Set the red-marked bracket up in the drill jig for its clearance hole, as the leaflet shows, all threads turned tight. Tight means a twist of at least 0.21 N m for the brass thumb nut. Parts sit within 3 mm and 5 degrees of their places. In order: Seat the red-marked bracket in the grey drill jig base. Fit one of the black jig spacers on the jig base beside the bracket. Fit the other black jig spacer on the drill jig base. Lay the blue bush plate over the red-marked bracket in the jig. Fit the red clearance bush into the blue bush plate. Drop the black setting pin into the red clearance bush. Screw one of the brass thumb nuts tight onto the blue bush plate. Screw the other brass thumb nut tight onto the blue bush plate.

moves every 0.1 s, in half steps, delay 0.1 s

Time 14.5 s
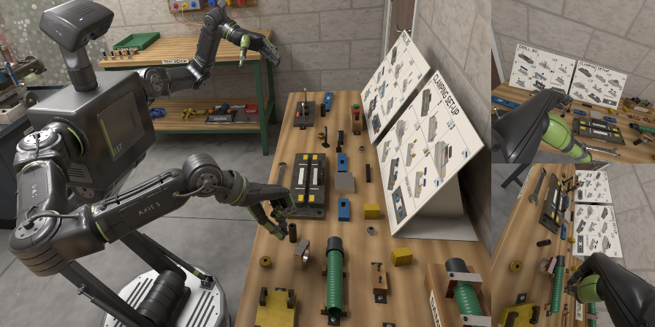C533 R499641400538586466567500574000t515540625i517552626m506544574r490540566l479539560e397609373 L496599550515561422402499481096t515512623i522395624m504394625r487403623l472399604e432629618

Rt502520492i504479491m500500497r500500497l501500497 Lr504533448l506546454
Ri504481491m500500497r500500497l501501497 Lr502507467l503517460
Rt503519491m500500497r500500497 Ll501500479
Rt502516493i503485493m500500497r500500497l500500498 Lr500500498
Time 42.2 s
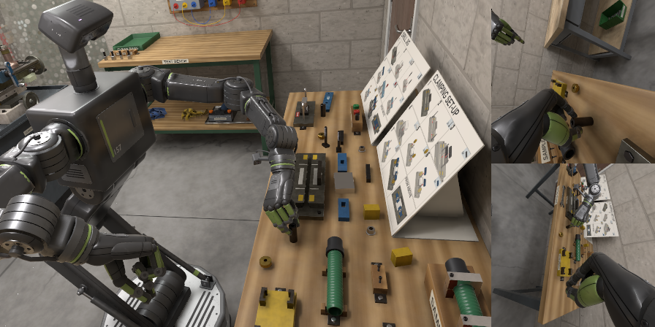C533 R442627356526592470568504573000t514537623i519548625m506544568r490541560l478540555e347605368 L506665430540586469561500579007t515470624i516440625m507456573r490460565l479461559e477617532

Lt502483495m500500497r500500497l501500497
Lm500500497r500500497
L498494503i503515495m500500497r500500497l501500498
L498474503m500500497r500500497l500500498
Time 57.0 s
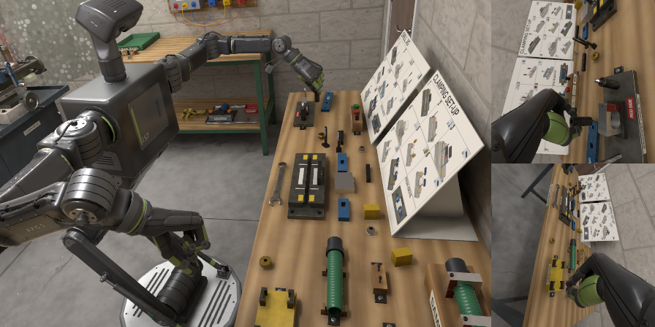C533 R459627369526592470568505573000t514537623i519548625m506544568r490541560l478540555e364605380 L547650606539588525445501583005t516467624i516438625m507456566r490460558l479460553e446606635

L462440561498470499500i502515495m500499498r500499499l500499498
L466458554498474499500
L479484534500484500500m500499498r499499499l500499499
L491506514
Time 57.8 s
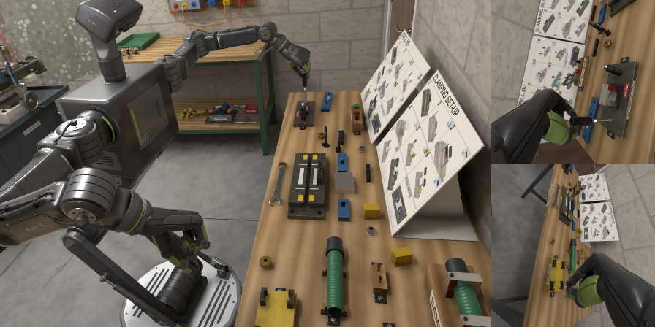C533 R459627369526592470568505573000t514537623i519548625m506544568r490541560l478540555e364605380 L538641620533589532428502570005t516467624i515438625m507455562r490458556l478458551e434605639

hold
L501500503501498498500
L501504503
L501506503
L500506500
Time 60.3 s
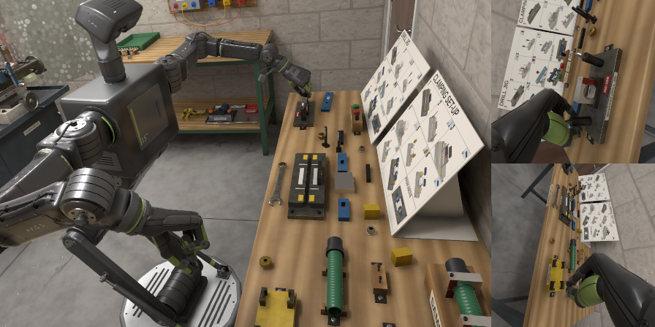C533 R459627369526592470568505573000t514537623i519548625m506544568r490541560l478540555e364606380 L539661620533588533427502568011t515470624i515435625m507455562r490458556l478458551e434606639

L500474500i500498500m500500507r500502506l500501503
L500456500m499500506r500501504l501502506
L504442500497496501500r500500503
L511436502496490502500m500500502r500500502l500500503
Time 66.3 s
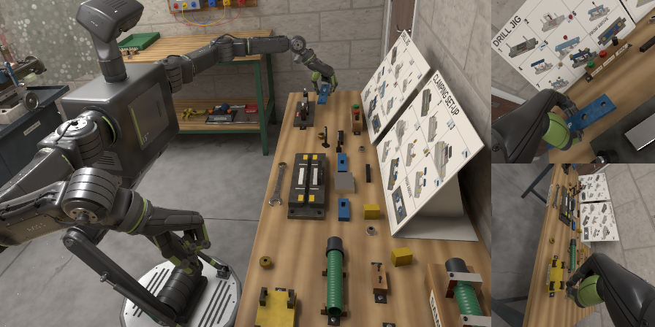C533 R459627369526592470568505573000t514537623i519548625m506544568r490541560l478540555e364605380 L557659621501600501403501525029t515476624i524432626m506432625r490459558l479460552e458608629

L433434441499494502500
L435440442499494502500
Ri500502500 L442470449499494502500r500499499
Ri500502500 L451500457499496502500
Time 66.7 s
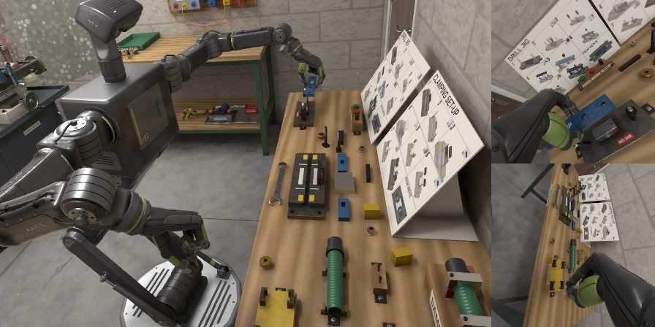C533 R459627369526592470568505573000t514537623i519548625m506544568r490541560l478540555e364605380 L541644607501600501402501520029t515476624i524432626m506432625r490459557l478459551e444606636

L470518476499498502500
L490518494
L500512500
L500504500
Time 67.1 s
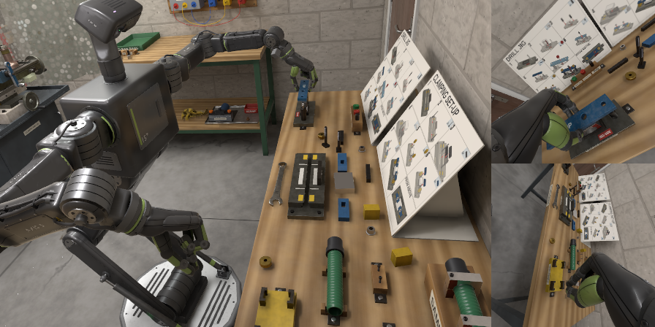C533 R459627369526592470568505573000t514537623i519548625m506544568r490541560l478540555e364605380 L536648603500600500402500519029t515476624i524432626m506432625r490458556l478459551e442606636

L498500499
hold
hold
L500504500498500499500
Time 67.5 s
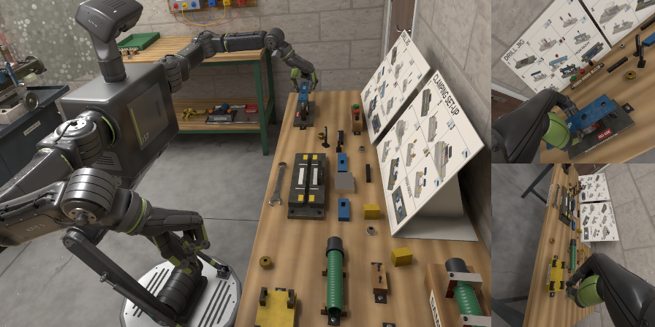C533 R459627369526592470568505573000t514537623i519548625m506544568r490541560l478540555e364605380 L536649603500600500402500519029t515476624i524432626m506432625r490458556l478459551e442606636

L502510501497500498500
L501512503
Ri500502500 L499512502498500499500
Ri500502500 L498514499
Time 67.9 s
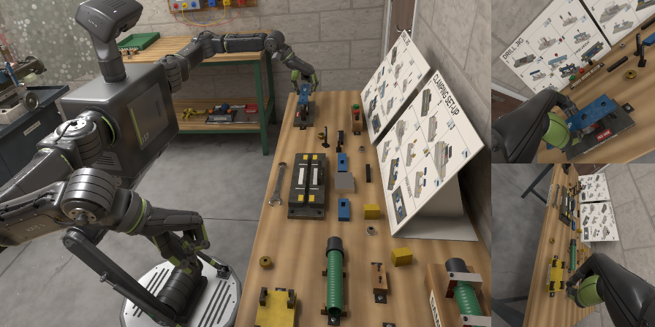C533 R459627369526592470568505573000t514537623i519548625m506544568r490541560l478540555e364605380 L536651603501600499402501519029t515476624i524432626m506432625r490458556l478459551e442606637

Ri500502500 L498516499
L498516499
L498514499
hold
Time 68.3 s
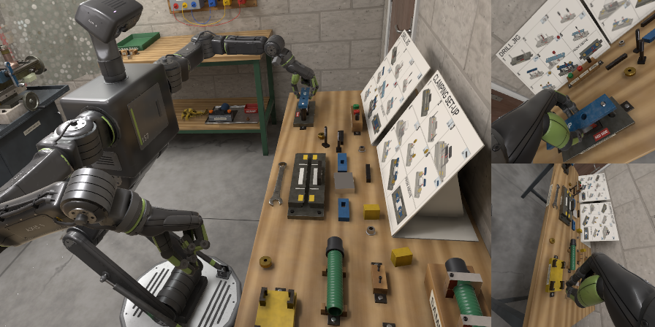C533 R459627369526592470568505573000t514537623i519548625m506544568r490541560l478540555e364605380 L536655603501600498402502519029t515476624i524432626m506432625r490458556l478459551e441606637

L500502500
hold
hold
L497500501500498500500t501484496i499508498m500507498r500499499
Lt500495499i500503499m500502499r500499500
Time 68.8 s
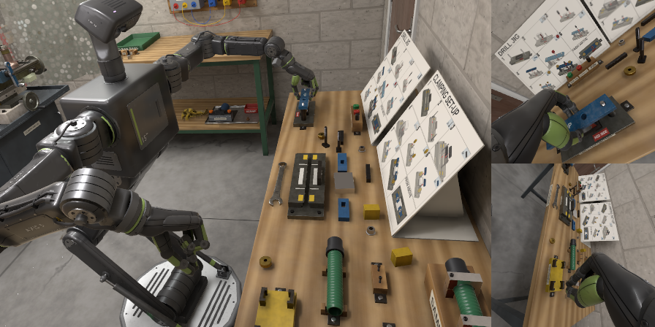C533 R459627369526592470568505573000t514537623i519548625m506544568r490541560l478540555e364605380 L536656603502600498402502519029t515476624i524432626m506432625r490458556l478459551e441606637

Rt500502499 Lt500501500i500499500m500499500r500501500
L500498500t500503500i500497500m500497500r500501500
L500496500t500505500i500495500m500495500
L500492500t500506500i500493500m500494500r500500503l500500503
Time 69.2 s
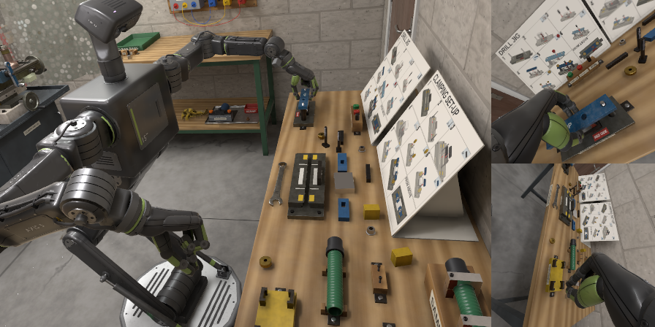C533 R459627369526592470568505573000t514537623i519548625m506544568r490541560l478540555e364605380 L536656603501600498402502518034t515478624i524430626m506429625r490458556l478459551e441606637

L498484499500500496500t500503500i500495500m500496500r500501504l500501503
L503476495500500488500i500498500r500501507l501502506
Rt501503499 L518474486502496478500
L536478473504490472500t500495500i500505500m500505500r500501505l501501505
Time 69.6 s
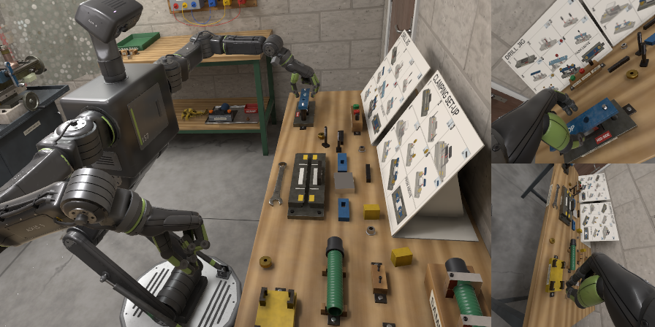C533 R459627369526592470568505573000t514537623i519548625m506544568r490541560l478540555e364605380 L537653602507600499402508517043t515482624i524424626m506425625r490459562l479460556e440605637

L554484459503486469500t500494499i499503499m500503499l500500502
L567490450504484472500t500496500i500504500m500504500r500500502l500500502
L577496445504482479500t500494499i500504499m500503499r500499500l500500499
L583498443503480488500t500500501i500501500m500501500r500500501l500500501e590510455
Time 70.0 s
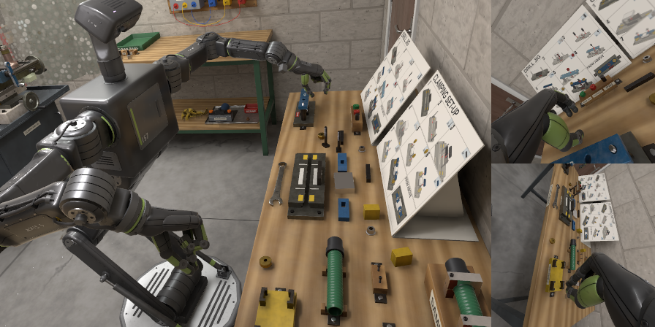C533 R459627369526592470568505573000t514537623i519548625m506544568r490541560l478540555e364605380 L551650593528596504404528508034t515477624i524428625m506429625r490460566l479461559e447607635

L585498445500478500500t500494499i500503499m500503499r500500499l500500499e598504441
L585500445496478510500t500502501i500499501m500499501r500500501l500500501e600500428
L581508447495480518500
L571514455492482524500
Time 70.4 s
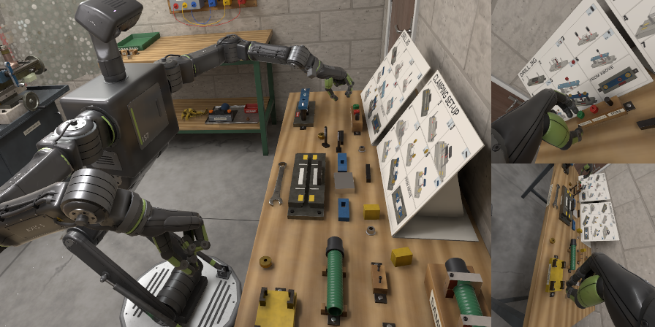C533 R459627369526592470568505573000t514537623i519548625m506544568r490541560l478540555e364605380 L572651580522597507403523491031t515476624i524429626m506430625r490460566l479461560e473608618

L551522468491486522500
L530526483493492519500
L512522496494498513500
L503514499496500507500
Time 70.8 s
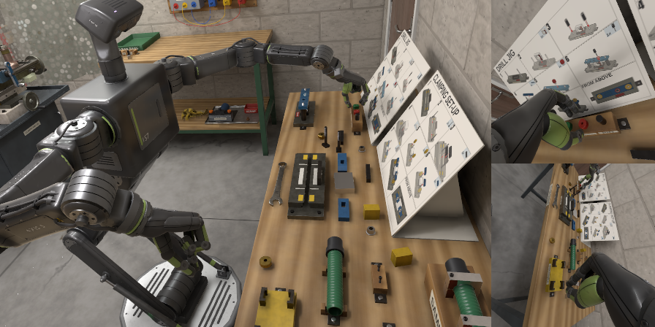C533 R459627369526592470568505573000t514537623i519548625m506544568r490541560l478540555e364605380 L579656575508600502402508483033t515477625i524429626m506429625r490460567l479461560e482609606

L499506502
L499502502
L499500502500500500500
hold
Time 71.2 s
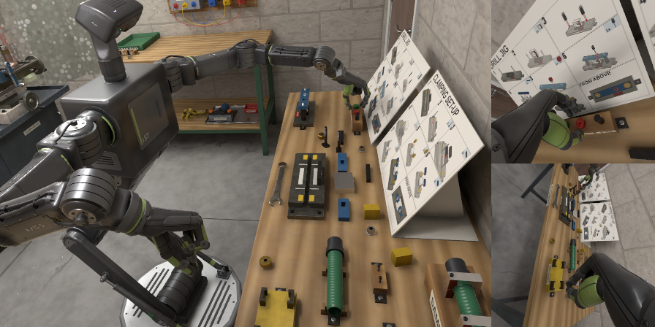C533 R459627369526592470568504573000t514537623i519548625m506544568r490541560l478540555e364605380 L579658575506600501402506483033t515477625i524429626m506429625r490460567l479461560e483609605

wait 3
L498496503
hold
hold
L499498502
hold
hold
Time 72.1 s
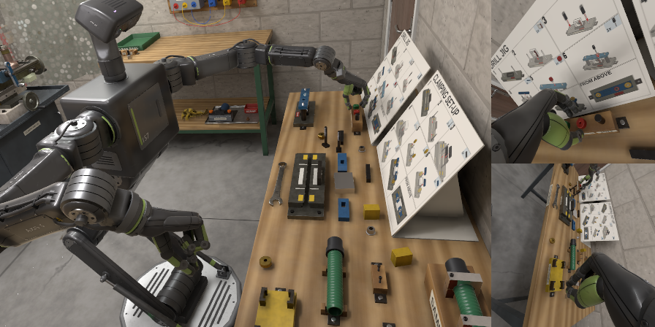C533 R459627369526592470568505573000t514537623i519548625m506544568r490541560l478540555e364605380 L580658575506600501402506483033t515477625i524429626m506429625r490460567l479461560e483609605

L500510500
L502520501t500493500i500508500m500506500
L501524503t500497500i500504500m500502500r500500499
Rt501503499 L499520502t501492499i500505499m500504499r500500498l500500499
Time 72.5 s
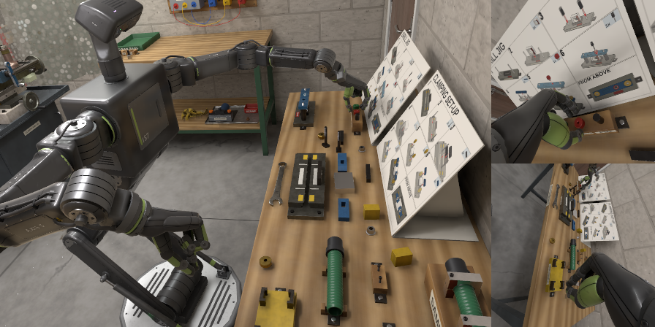C533 R459627369526592470568505573000t514537623i519548625m506544568r490541560l478540555e364605380 L580661575506600501402506483026t515474625i524433626m506432626r490460567l479461560e483610604

L499510502t500495500i500507500m500506500r500500499
Li500506500m500505500
Lt500502500i500505500m500505500r500500501
L497498501500498500500t500497499m500501499
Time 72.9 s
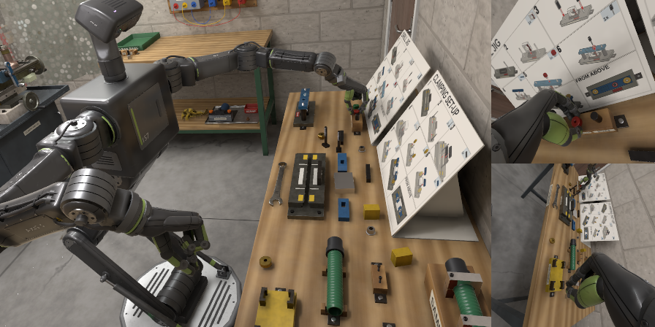C533 R459627369526592470568504573000t514537623i519548625m506544568r490541560l478540555e364605380 L580663575506600501402506483017t515470625i524439626m506437625r490460565l478461559e483612604

Lt501490497i499506498m500503498r500500499
Lt501484495i498508497m500506497r500500497l501500497
L499498502t502482494i498510496m500507497
Lt502488497i499507498m500504499r500500497
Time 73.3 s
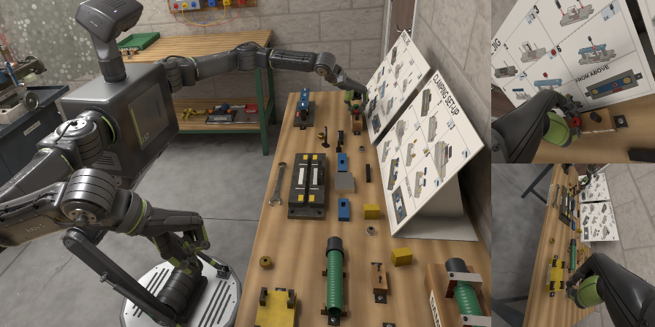C533 R459627369526592470568505573000t514537623i519548625m506544568r490541560l478540555e364605380 L580663575506600501402506482015t515469624i524440625m506439624r490460564l479461557e484612604

Li499506498r500500497l501499498
Ll501499498
Lt502487497r500500497l500500498
Ll500500498
L499488502r500499497l500500498
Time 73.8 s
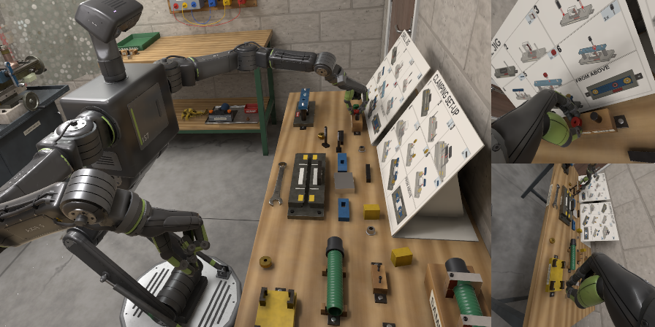C533 R459627369526592470568504573000t514537623i519548625m506544568r490541560l478540555e364605380 L580663575506600501402506482015t515470624i524440625m506439624r490460560l479460554e484612604

Ri499501500 L499468502
L486444508500504500500l500499498
Rt501504500i500501500 L466428516499510502500r499499498e477470537
L441438529498518503500e460476560
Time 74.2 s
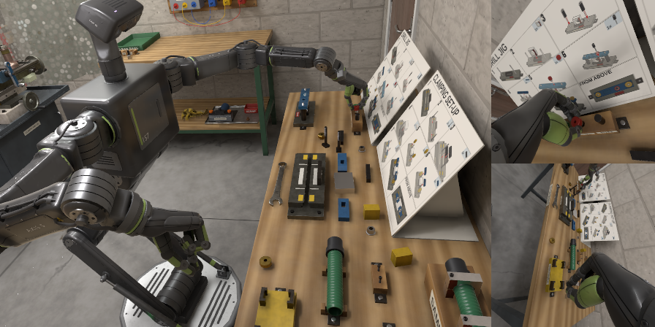C533 R459627369526592470568505573000t514537623i518548625m506544568r490541560l478540555e364605380 L578655576506600501401506484014t515469625i524440625m506439625r491459557l479459552e481608608

Ri500502500 L420460542500524504500t501487496i499507498m500504498r499499499l500499499e438488572
L408480548500528504500t502486496i498508498m500505498r500498499e428496577
Rt501503499 L406488547498530506500t502484495i498509497m500506498e422500571
L406494547500530507500t502484494m499507497e419500560
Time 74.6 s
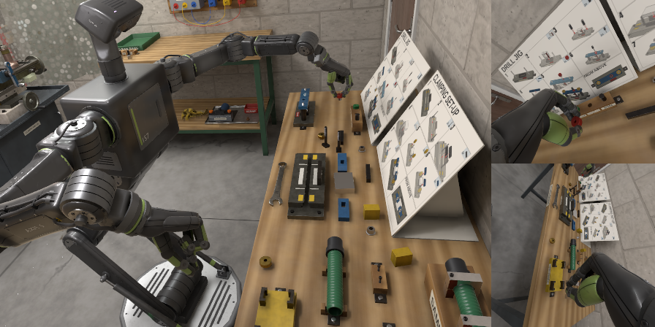C533 R459627369526592470568504573000t514538624i518548625m506544568r490541560l478540555e364605380 L563647584504600500400504500014t515468624i524440626m506439625r490458556l478458551e470606620

L406494547500530507500
L411494543500528507500
Ri500502500 L422500538500526507500
Ri500502500 L441504529500520504500
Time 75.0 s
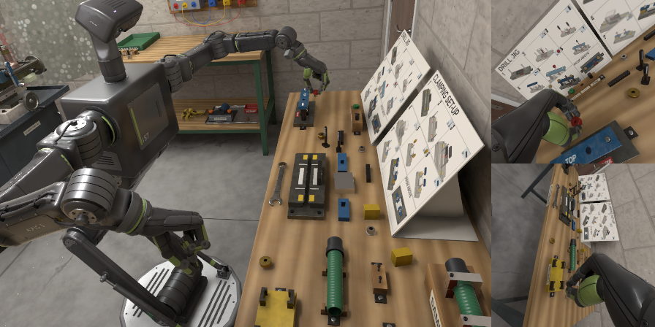C533 R459627369526592470568505573000t514537624i518548625m506544568r490541560l478540555e364605380 L544646593499600500402499521013t515468624i524440626m506439624r490457556l478458551e452606632

Ri500502500 L468506517499510502500
Rt500503499i500502500 L487506506499504502500t501487496m500505498
Ri500502500 L497506501t501489498i499507498m500504499
Ri500502500
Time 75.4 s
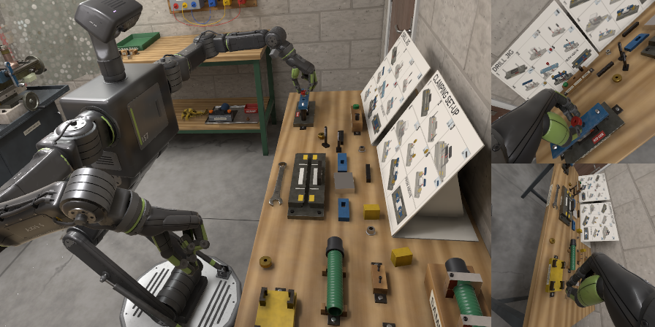C533 R459627369526592470568505573000t514537624i518548625m506544568r490541560l478540555e364605380 L535648597498600500405498530014t515468624i524440626m506439625r490457556l478458551e444606636

Ri500502500 Lt501489497
Ri500502500
Ri500502500
Ri500502500
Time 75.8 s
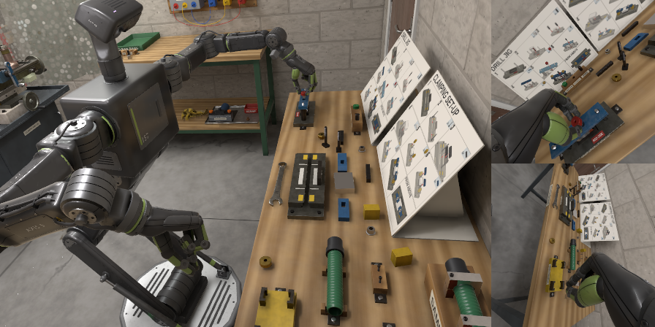C533 R459627369526592470568505573000t514537624i519548625m506544568r490541560l478540555e364605380 L535648597497600500405497530014t515468624i524440626m506439625r490457556l478458551e444606636

Ri500502500
Ri500502500
Ri500502500
Ri500502500
Ri500502500
Ri500502500
Ri500502500
L500500500
L499502502498500496500
L496506502495500492500
L496510502497500493500
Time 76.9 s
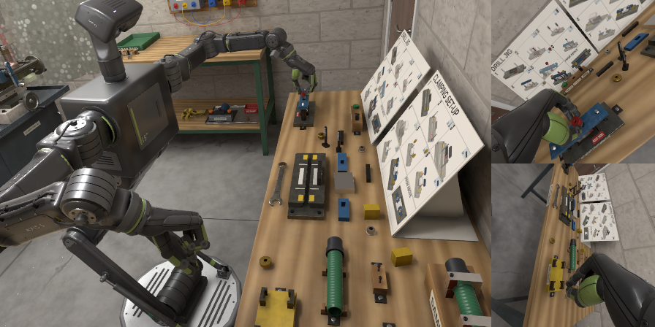C533 R459627369526592470568505573000t514537623i519548625m506544568r490541560l478540555e364605380 L535648597498600500405499530014t515468624i524440626m506439625r490457556l478458551e444606636

L497510501498500496500
L499510502
L499508502
Lt501488496i498508497
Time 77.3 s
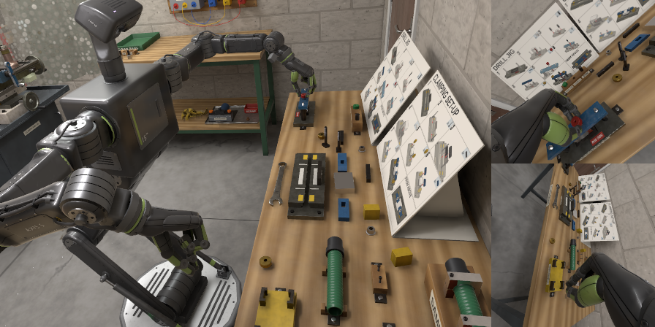C533 R459627369526592470568504573000t514537623i519548625m506544568r490541560l478540555e364605380 L535651598502600498405503530014t515468624i524440626m506439625r490457556l478458551e442606637

L500506500t501486496i498509497m500505498
Lt501485495m500506497
Lt502484495i498509497
hold
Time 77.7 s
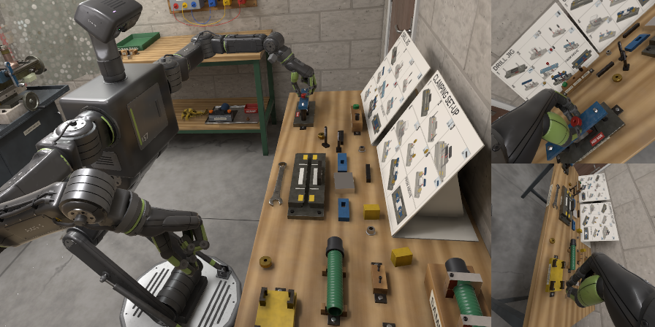C533 R459627369526592470568504573000t514537623i519548625m506544568r490541560l478540555e364605380 L535651598502600498405503530014t515468624i524440626m506439625r490457556l478458551e442606637

hold
L499502502t501492498i499505499m500503499
L499498502t499500500i501500500m500500501
Lt500502500i500498500m500498500
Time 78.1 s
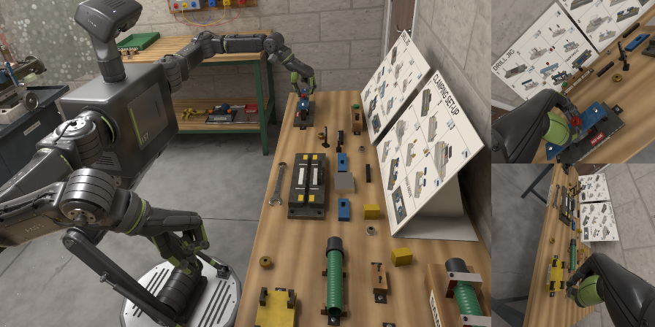C533 R459627369526592470568504573000t514537624i519548625m506544568r490541560l478540555e364605380 L535651598502600498405503530014t515468624i524440626m506439624r490457556l478458551e442606637

L499496502t500504500i500496500m500496500
L497490501501500498500
Rt501502499 L496484500502500494500m500498500
L496482500500500493500i500497500r500501502l500501501
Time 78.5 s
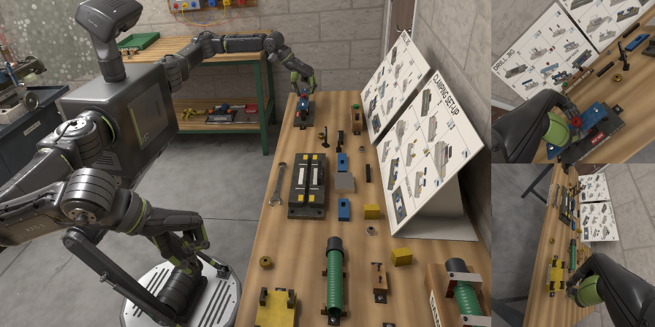C533 R459627369526592470568505573000t514537623i519548625m506544568r490541560l478540555e364605380 L535650598502600498405503530021t514472624i524436626m506435625r490457556l478458551e441606637

L496482500500500493500m500499500r500502506l500502505
L497488501r500502504l500502504
Li500500499m501499500r500501507l501501506
Lr500501505
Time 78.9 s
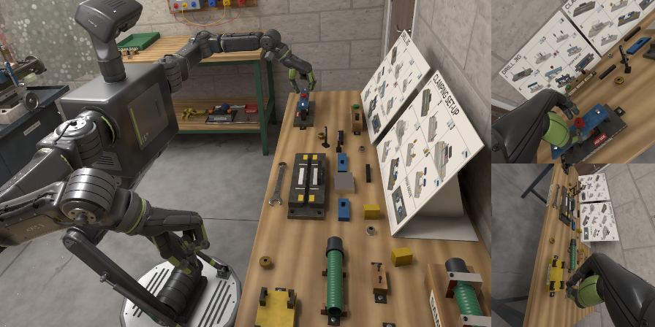C533 R459627369526592470568505573000t514537623i519548625m506544568r490541560l478540555e364605380 L534647598507600498405507530024t514473624i524433626m506434625r490459560l478460554e439606637

Ri500502500 Lt501495500i500506499m500504500r500501505l501500504
Ri500502500 Li500504500
Ri500502500 L498498499i500504500m500504500
Rt501503499 Lt500497500i500504500m500504500
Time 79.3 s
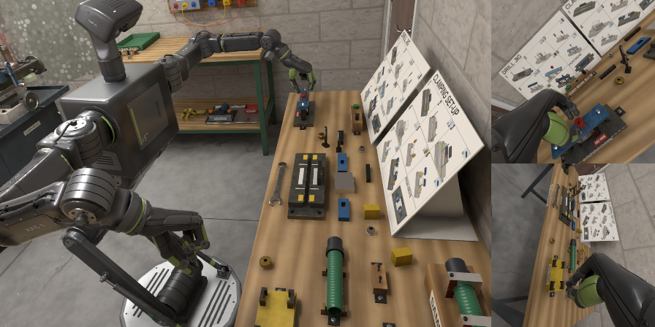C533 R459627369526592470568505573000t514537623i519548625m506544568r490541560l478540555e364605380 L534647598507600498405507530017t515469624i524438625m506437625r490460566l479461559e439606637

Lt500497500m500504500
Lt500497500i500504500m500504500
Lt500496500i500503500m500504500
Lt500498500i499500500m500501500
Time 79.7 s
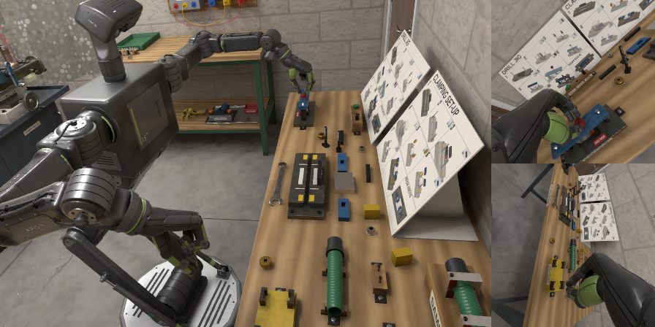C533 R459627369526592470568505573000t514537623i519548625m506544568r490541560l478540555e364605380 L534647598507600498405507530009t515466624i524442625m506441625r490460566l479461559e439606637

Lt501489497i499505499m500505498r500500498l500500499
Lt500496499i499502500m500502500r500500499l500501500
Lt501488496i499506498m500506498r500499498l500500498
Lt499500500i500501500m500501500r500500501l500500501
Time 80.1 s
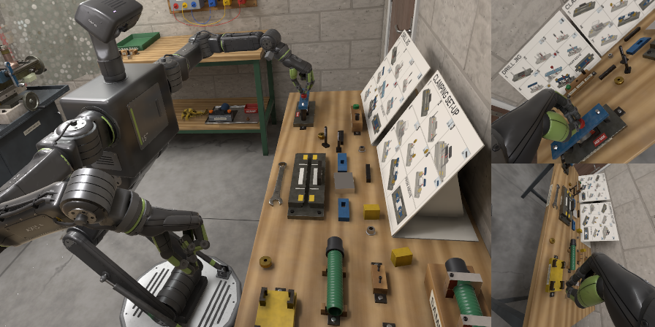C533 R459627369526592470568505573000t514537623i519548625m506544568r490541560l478540555e364605380 L534647598507600498405507530000t516458623i523445625m506446624r490460565l479461559e439606637

Lt499505502i501498501m500497501
Lt499506502
hold
hold
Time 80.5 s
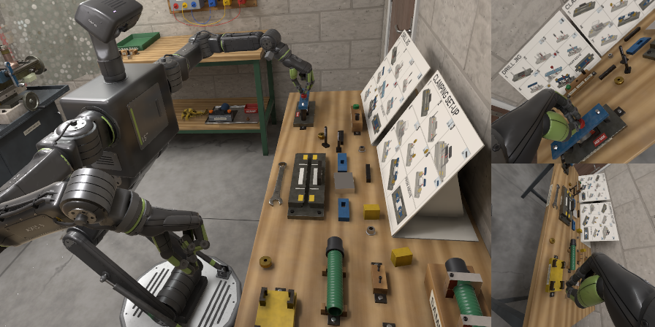C533 R459627369526592470568505573000t514537623i519548625m506544568r490541560l478540555e364605380 L534647598507600498405507530001t515461624i524444625m506444625r490460566l479461560e439606637

L499502502
L499508502
L499510502
L499510502
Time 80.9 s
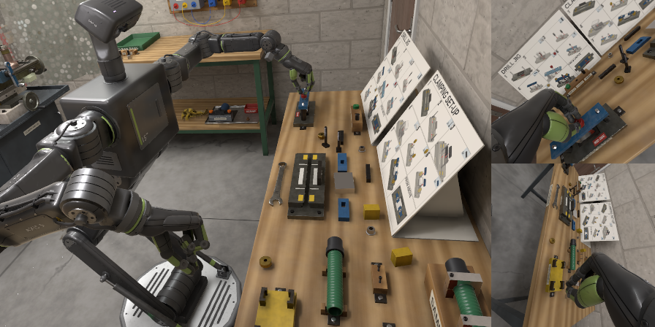C533 R459627369526592470568505573000t514537623i519548625m506544568r490541560l478540555e364605380 L534648598507600498405507530003t515462624i524444626m506444625r490460566l479461560e439606637

L497512501
L497516501
hold
Lm501499502
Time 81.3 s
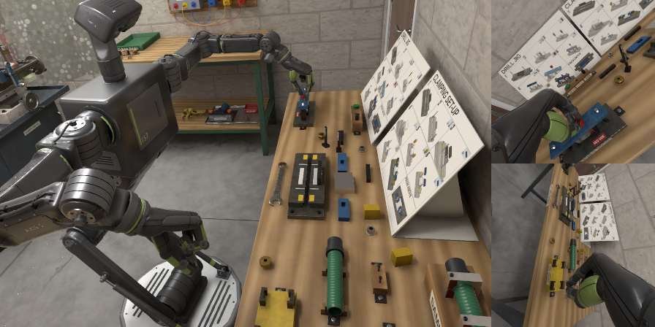C533 R458627369526592470568504573000t514537623i519548625m506544568r490541560l478540555e364605380 L534649598508600498405508530003t515462624i524444625m506445624r490460566l479461560e439605637

hold
Lt501501501
Lm500498502
Lm500497502
